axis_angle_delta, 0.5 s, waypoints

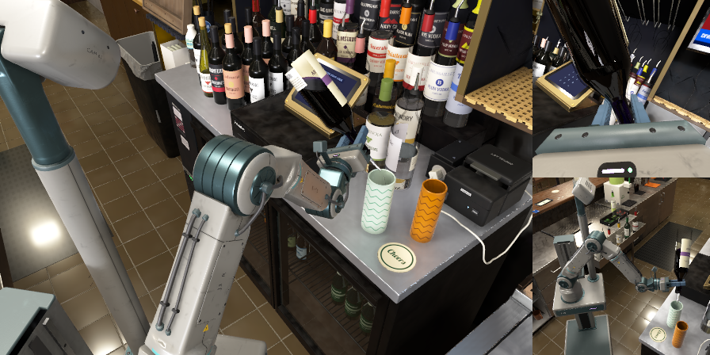R 324 650 266, 28 94 17, 81 -33 49, 33. Camera 294 -211 839, -18 75 -64, 98 19 -5

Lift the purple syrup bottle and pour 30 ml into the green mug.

position: -0.8 0.2 -0.4; rotation: -0.32 -0.95 -0.01 4.4; gripper: 2.3
